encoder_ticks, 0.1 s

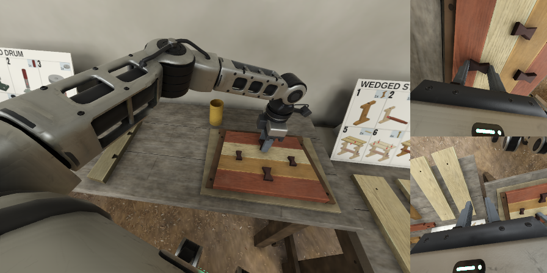R joints 92 78 -80 118 -84 100 24, 359 -340 976, 1 1 -100, -29 96 0, 29. L joints 89 1 -107 61 97 -75 -15, 508 -15 830, 0 1 -100, -96 -29 0, 41. Torso joints 372. Base. Head 24 48. Camera 111 32 1243, 61 27 -74, 41 -91 0
3096,2938,1133,3391,1092,3182,2318,29,3057,2064,830,2739,3157,1195,1882,41,372,0,0,2048,2321,2594

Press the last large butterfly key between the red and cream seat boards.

3097,2938,1134,3391,1093,3183,2319,29,3057,2060,829,2736,3157,1190,1882,55,371,0,0,2048,2321,2594
